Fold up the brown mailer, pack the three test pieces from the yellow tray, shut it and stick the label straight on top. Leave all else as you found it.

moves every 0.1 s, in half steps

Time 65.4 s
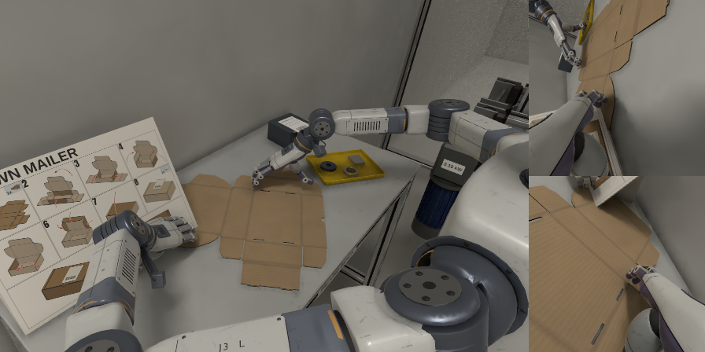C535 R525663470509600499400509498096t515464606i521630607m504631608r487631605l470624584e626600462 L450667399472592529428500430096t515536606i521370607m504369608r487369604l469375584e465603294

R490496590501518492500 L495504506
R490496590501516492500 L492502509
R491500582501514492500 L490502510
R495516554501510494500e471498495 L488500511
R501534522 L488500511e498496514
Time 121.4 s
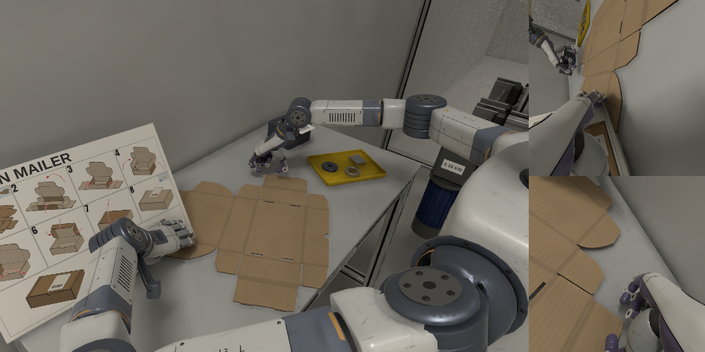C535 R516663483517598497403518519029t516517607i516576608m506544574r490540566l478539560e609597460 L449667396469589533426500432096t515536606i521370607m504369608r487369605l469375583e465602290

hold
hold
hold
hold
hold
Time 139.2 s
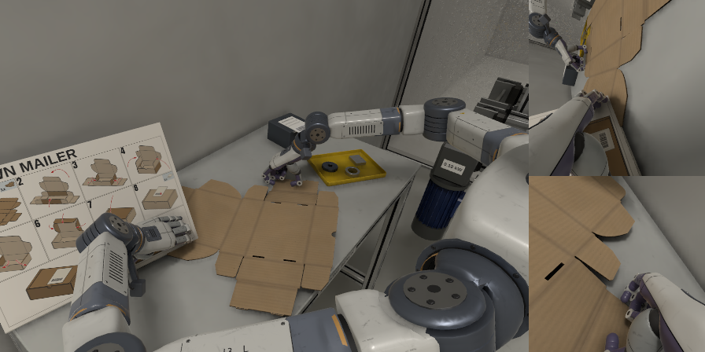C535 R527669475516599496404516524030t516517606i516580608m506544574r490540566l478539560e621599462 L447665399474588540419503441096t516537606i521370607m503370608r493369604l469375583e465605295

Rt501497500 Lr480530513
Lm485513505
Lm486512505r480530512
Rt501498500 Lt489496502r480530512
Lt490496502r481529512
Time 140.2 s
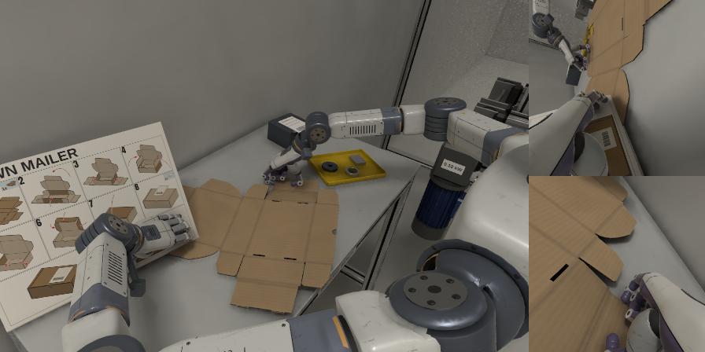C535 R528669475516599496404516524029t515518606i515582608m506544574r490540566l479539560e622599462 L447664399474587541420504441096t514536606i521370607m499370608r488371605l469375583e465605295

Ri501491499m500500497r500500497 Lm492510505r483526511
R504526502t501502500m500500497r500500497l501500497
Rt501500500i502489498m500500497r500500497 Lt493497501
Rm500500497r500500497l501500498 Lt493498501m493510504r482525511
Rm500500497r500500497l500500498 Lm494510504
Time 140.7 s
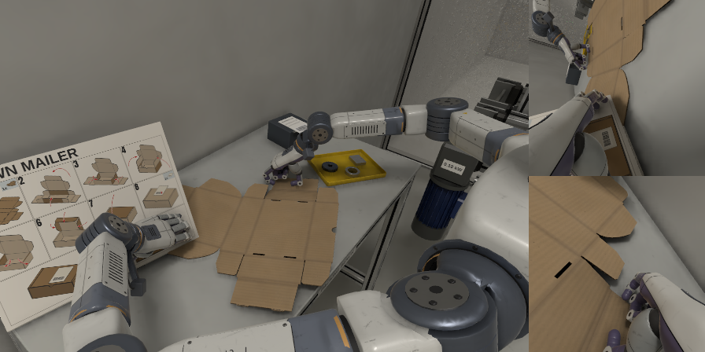C535 R528669475515599497404515524028t515522606i515585608m506544569r490540561l479539555e622599462 L447664399474587541420504440096t514535607i521370607m499370608r488371605l469375583e465605295

Rt501499501i502489499m500500497l500500498 Lt494498501
R502526499m500500497r500501498l500501498 Lm495510505r482525511
Rt501498501 Lt494499501r482525511
Rt501499500l500501499 Lm496509505r483525511
Rr499502499l500501499 Lt494499500r483524510
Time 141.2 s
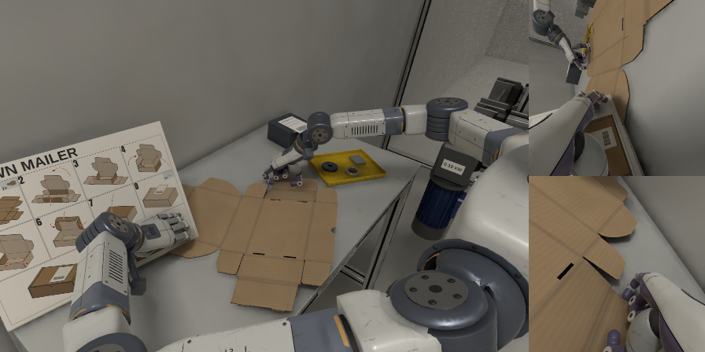C535 R528669475515599497404515524029t516522606i515587608m506544565r490541558l479540553e622599462 L447664400473587541420504440096t514535607i521370607m499370608r488370605l469375583e465605295

Ri502486498m500501499 Lt494499500m497509505
Rt501500500l500501499 Lt495500500
Rr500501499 Lt495500500
Rm500500499 Lt495500499m498509504
hold
Rr500500499 Lt495501499m499509504r483524510
hold
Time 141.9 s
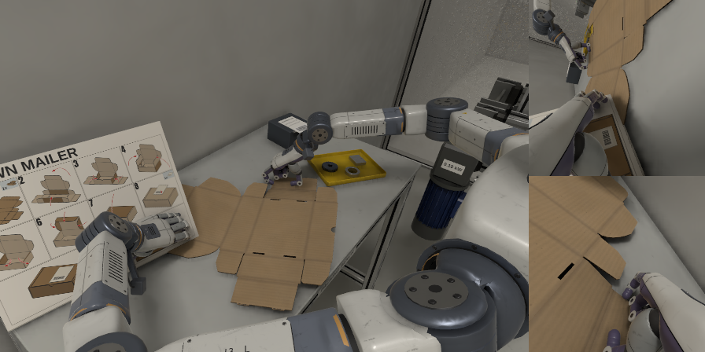C535 R528669475515599497404515524029t516522606i515588608m506545563r490543557l478541551e623599462 L446664400473587541420504440096t515536607i521370607m501370608r488370604l469375583e465605295

R505526496 Lm500508504
Lm500508505r482523511
Lm501508505
Lt494500499
hold
Lt495500499m500508504
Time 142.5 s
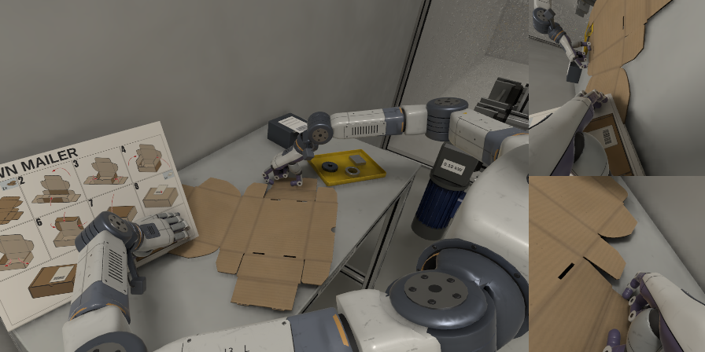C535 R528669475515599497404515524029t516522605i515588608m506545563r490543556l478541551e623599462 L446664400473587541421504439096t515536606i521370607m503370608r490369604l469375583e465605295

hold
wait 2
Lt496500500m497506503r481525512
Lm497505503r481526512
hold
Lt496500500m496504503
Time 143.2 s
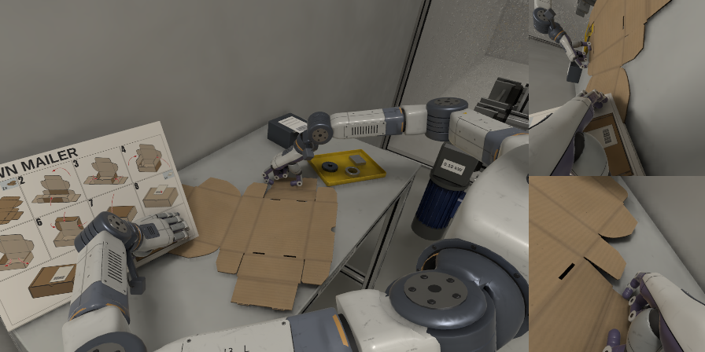C535 R528669475515599497404515524029t516522605i514588608m506545563r490543556l478541551e623599462 L446664400473587541421504439096t514537606i521370607m505372609r490368603l469375583e465605295

hold
Lt497500499m496503502r481527512
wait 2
Lm495503502r482528512
R505526496 Lm495503502
hold
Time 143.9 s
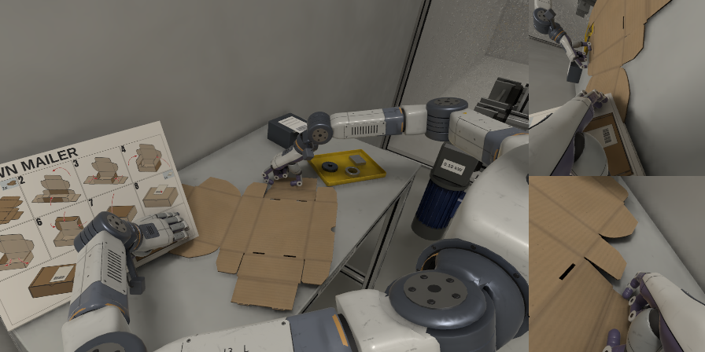C535 R528669475515599497404515524029t516522605i514588608m506545563r490543556l478541551e623599462 L446664400474587541421504439096t514537605i521370607m504371609r489368603l469375583e465605295

Lm496503502r482529513
hold
Lt498500500m495502501
R505526496498500494500 Lr482530513
hold
hold
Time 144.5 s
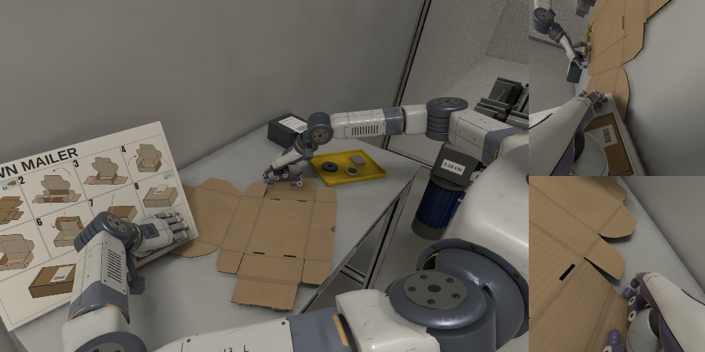C535 R528669475515599497404515525029t516522605i514588608m506545563r490543556l478541551e623599462 L446664400473587541420504440096t515537605i521370607m504370608r489368603l469375583e465605295

Lr483531514
R506526495 Lm496502501
hold
Lr483532514
hold
hold
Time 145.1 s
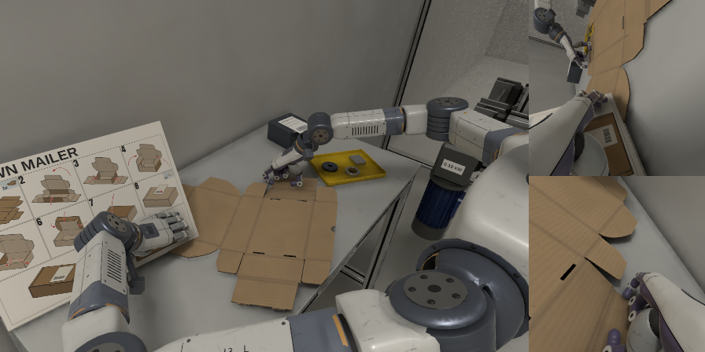C535 R528669474515599497404515525030t516523605i514589608m506545563r490543556l478541551e623599462 L446664400473587541420505440096t515537605i521370607m503370608r490368603l469375583e465605295

R505526496 Lm498502502
hold
hold
Rm500500499
Rl500500499 Lm499502502
hold
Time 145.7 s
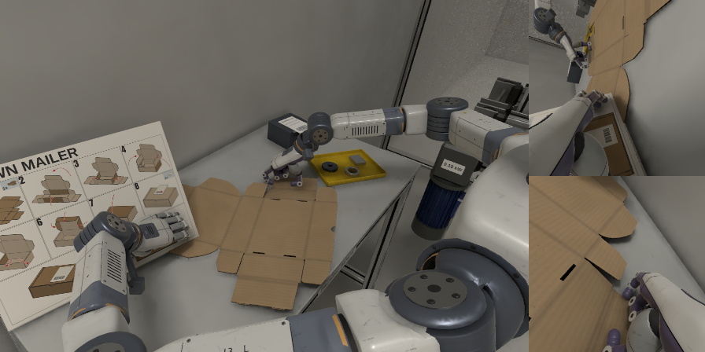C535 R528669474515599497404515525030t516522605i514589608m506545563r490543556l478541551e623599462 L446664400474587541420505440096t515537605i521370607m503369608r490368603l469375583e465605295

hold
hold
Lm499503501
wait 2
R506524495
hold
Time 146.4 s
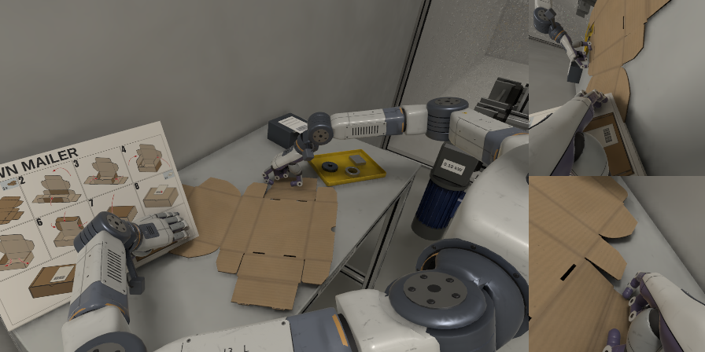C535 R528668474515599497404515525030t516523605i514589608m506545562r490543556l478541551e623599462 L446664400474587541421505439096t515537605i521370607m503370608r490368603l469375583e465605295

Lm499502502
Ri502483498 Lt496500500
hold
hold
Lm499503501
hold
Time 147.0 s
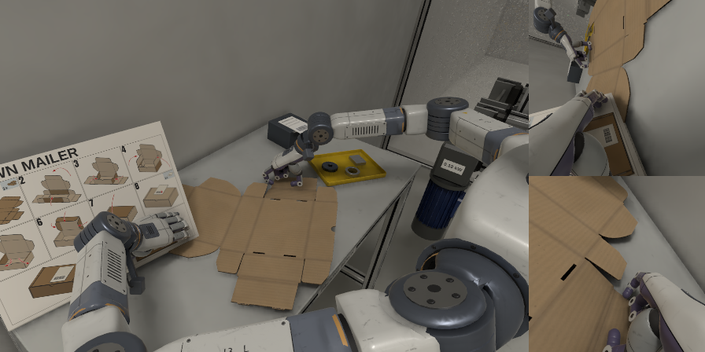C535 R528668474515599497404515525030t516523605i514590608m506545562r490543556l478541551e623599462 L446664400474587541421505439096t515537605i521370607m504369608r490368603l469375583e465605295

Lt496499499
Lt497499499
hold
hold
Lt498500499m499502502r482533514
hold
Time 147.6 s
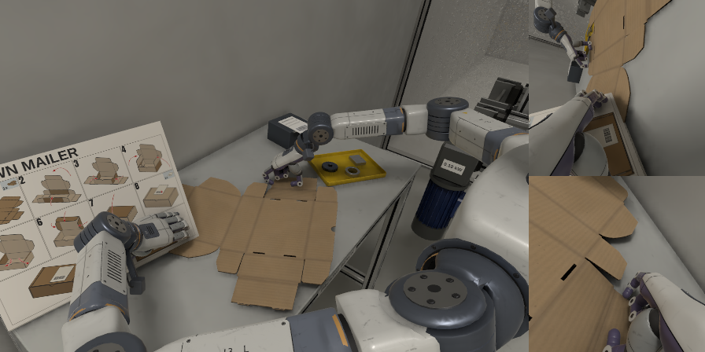C535 R528668474515599497404515525030t516523605i514589608m506545562r490543556l478541551e623599462 L446664400473587541421505439096t515537605i521370607m504370608r490368603l469375583e465605295

hold
R506526495
hold
hold
hold
R505526496 Lm499502501
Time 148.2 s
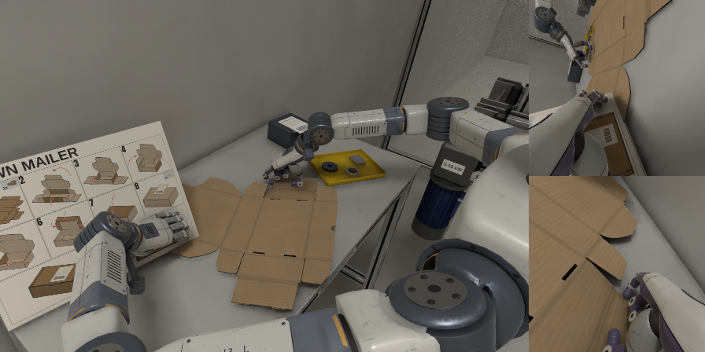C535 R528668474515599497404515525030t516523605i514590608m506545562r490543556l478541551e623599462 L446664400474587541421505439096t515537605i521370607m504369608r490368603l469375583e465605295

Rt501500501
hold
hold
Lt498501499
hold
R506526495
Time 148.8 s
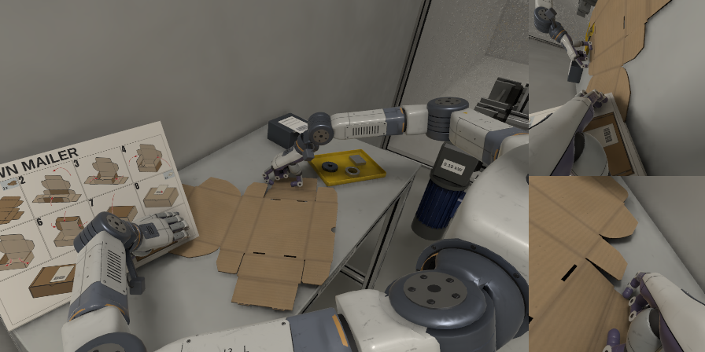C535 R528668474515599497404515525030t516523606i514590608m506545562r490543556l478541551e623599462 L446664400474587542421505439096t515537605i521370607m504370608r490368603l469375583e465605295

hold
Lm498502501
hold
hold
hold
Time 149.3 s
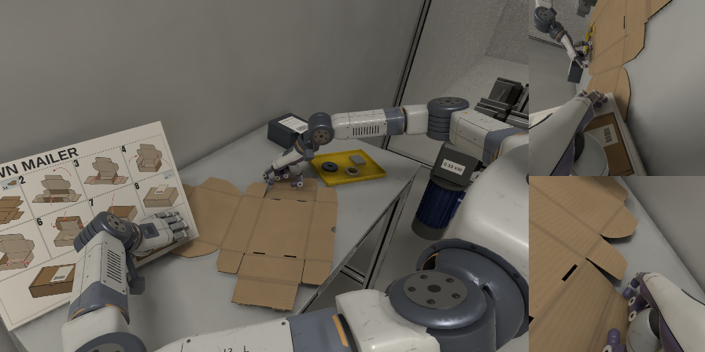C535 R528668474515599497404515525030t516523606i514590608m506545562r490543556l478541551e623599462 L446664400474587542421505439096t515537605i521370607m504370608r490368603l469375583e465605295

hold
hold
hold
hold
hold
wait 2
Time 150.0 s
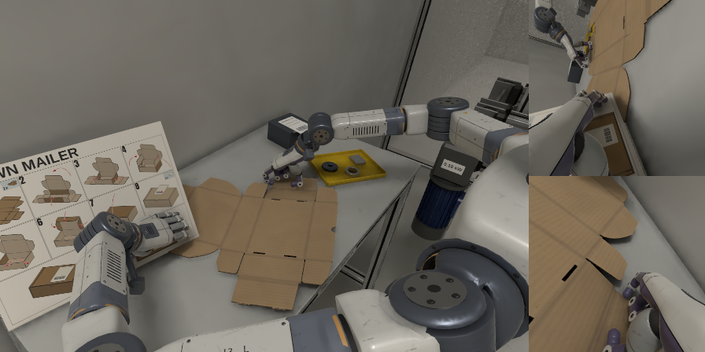C535 R528668474515599497404515525030t516523606i514590608m506545562r490543556l478541551e623599462 L446664400474587542421505439096t515537605i521370607m504370608r490368603l469375583e465605295

R506526495
hold
hold
hold
hold
hold
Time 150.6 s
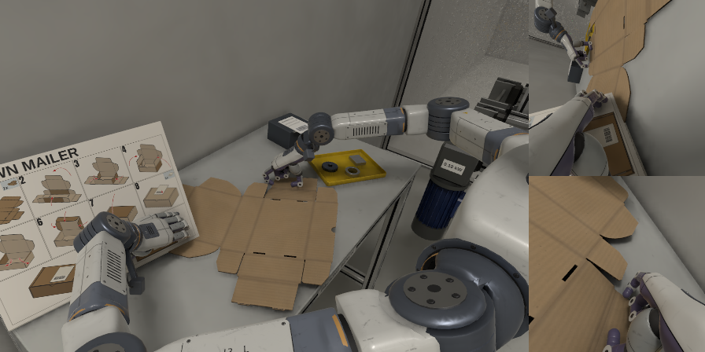C535 R528668474515599497404515525030t516523606i514590608m506545562r490543556l478541551e623599462 L446664400474587542421505439096t515537605i521370607m504370608r490368603l469375583e465605295

Lt497500499m498502501
hold
hold
hold
hold
R506526495
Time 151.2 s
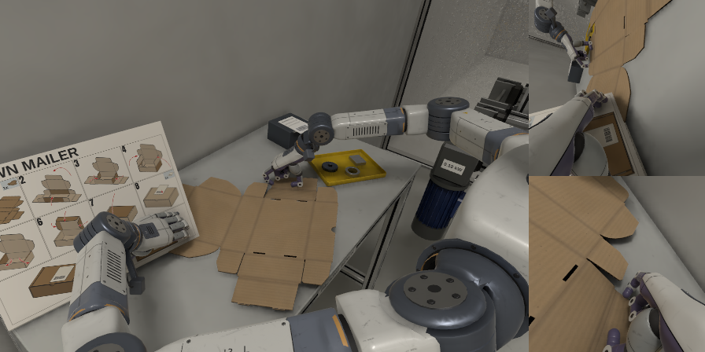C535 R528668474515599497404515525030t516523606i514590608m506545562r490543556l478541551e623599462 L446664400474587542421505439096t515537605i521370607m504370608r490368603l469375583e465605295

hold
Ri503481498
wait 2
Lt498500499
Ri503481497
hold
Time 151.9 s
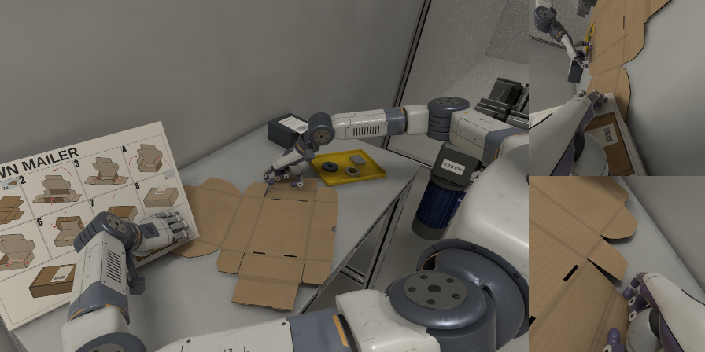C535 R529668473515599497404515525030t516523606i514590609m506545562r490543556l478541551e624599462 L446664400474587542421505439096t515537605i521370607m504369608r490368603l469375583e465605295

Lm499502502
hold
R506526495
hold
hold
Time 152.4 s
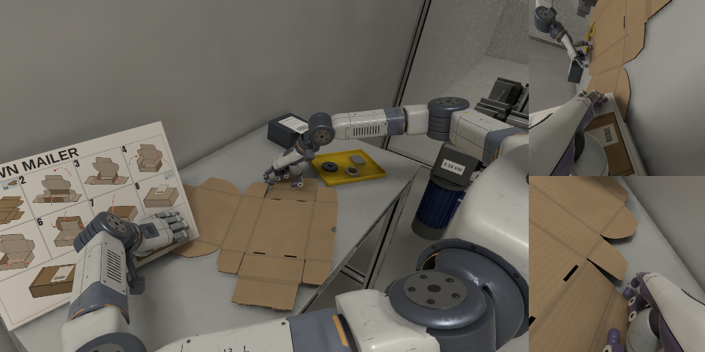C535 R529668473515599497404515525030t516523606i514590608m506545562r490543556l478541551e624599462 L446664400474587542421505439096t515537605i521370607m504369608r490368603l469375583e465605295

hold
Lm498503502
hold
hold
hold
hold
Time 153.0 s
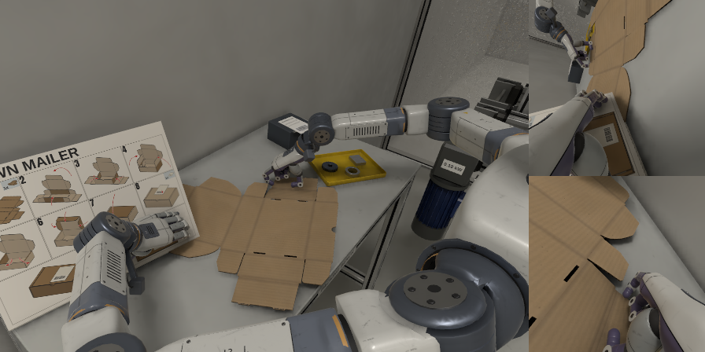C535 R529668473515599497404515525030t516523606i514590608m506545562r490543556l478541551e624599462 L446664400474587542421505439096t515537605i521370607m504369608r490368603l469375583e465605295

hold
Lm498504502
hold
R506526495
R506526495496500495500
hold
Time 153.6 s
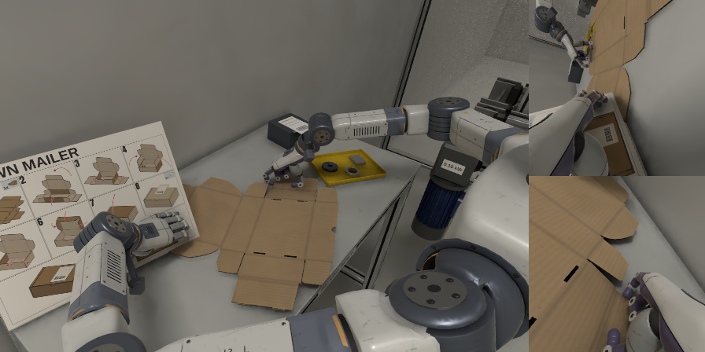C535 R529668473514599497404515526030t516523606i514590608m506545562r490543556l478541551e624599462 L446664400474587542421505439096t515537605i521370607m504369608r490368603l469375583e465605295

Lt498501499
hold
hold
hold
hold
hold
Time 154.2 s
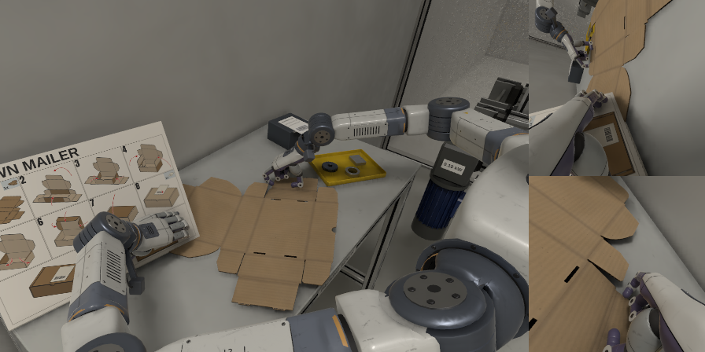C535 R529668473514599497404515526030t516523606i514590608m506545562r490543556l478541551e624599462 L446664400474587542421505439096t515537605i521370607m504370608r490368603l469375583e465605295

hold
hold
hold
R508524497
hold
hold
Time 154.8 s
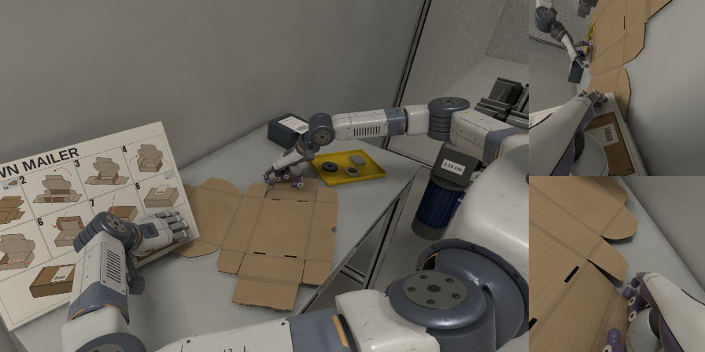C535 R529668473514599497404515526030t516523606i514590608m506545562r490543556l478541551e624599462 L446664400474587542421505440096t515537605i521370607m504370608r490368603l469375583e465605295

hold
hold
Lt497500499
hold
hold
Lm498504501
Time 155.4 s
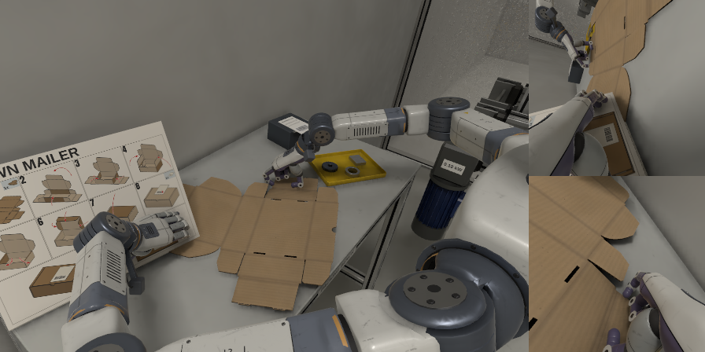C535 R529668473515599497405515526030t516523606i514590608m506545562r490543556l478541551e624599462 L446664400474587542421505439096t515537605i521370607m504370608r490368603l469375583e465605295

R506524495
hold
Lm498503502
hold
hold
hold
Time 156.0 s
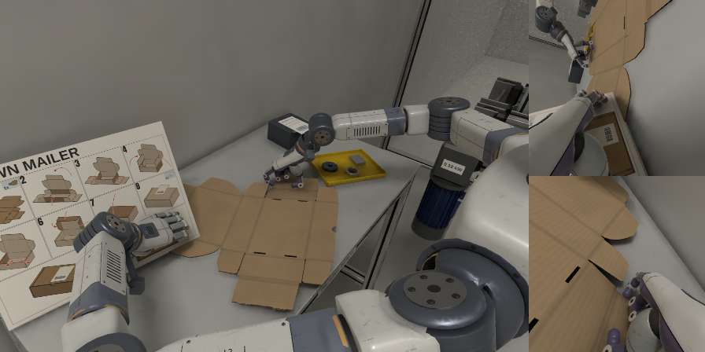C535 R529668473515599497405515526030t516523606i514591609m506545562r490543556l478541551e624599462 L446664400474587542421505439096t515537605i521370607m504371608r490368603l469375583e465605295

Lm498502503
hold
hold
hold
hold
Lm497502502
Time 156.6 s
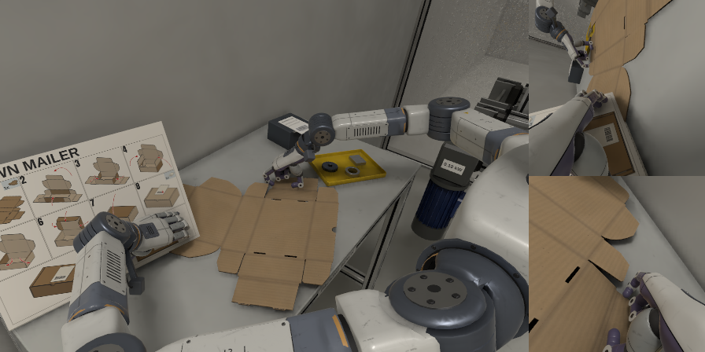C535 R529668473515599497405515526030t516523606i514591609m506545562r490543556l478541551e624599462 L446664400474587542421505440096t515537605i521370607m504370608r490368603l469375583e465605295

Lt498500500
hold
hold
Lm497503502
hold
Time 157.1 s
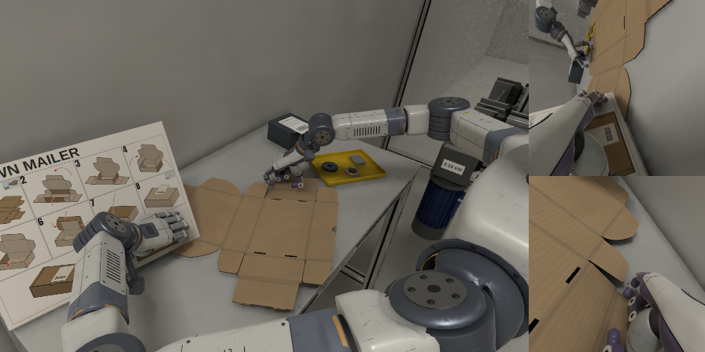C535 R529668473515599497405515526030t516523606i514591609m506545562r490543556l478541551e624599462 L446664400474587542420505440096t515537605i521370607m504369608r490368603l469375583e465605295

Lt497500500m497504502
R504524499 L471532515
R502522503498496494500 L474532512
R501520504 L477530510
R498520507496496495500 L480530507e494482512
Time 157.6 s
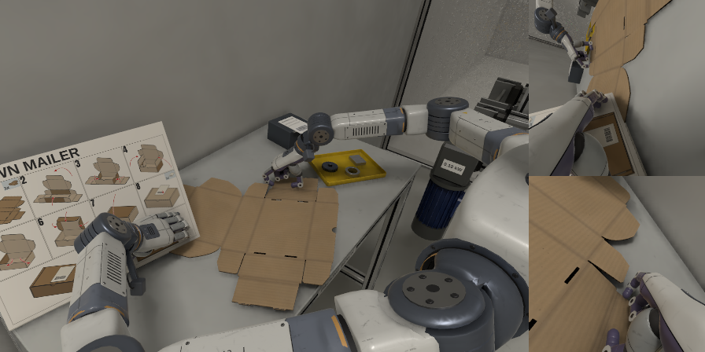C535 R528668473515599497404516524030t517522606i514589608m506545562r490543556l478541551e623599462 L446664400474587542421505439096t514537605i521370607m502369609r489368603l469375583e465605294

R499518508 L482530506m499504501
R497516510498496497500i502484498 L484528505
R497514510i502486499 L485526506t502500501m501502500
R496512511499496496500t500499500 L486524505m502498499r488532513
R497510512t499494500i501492499m500500503r500500502l501499502 L485524504t502499501m502497499r489532513
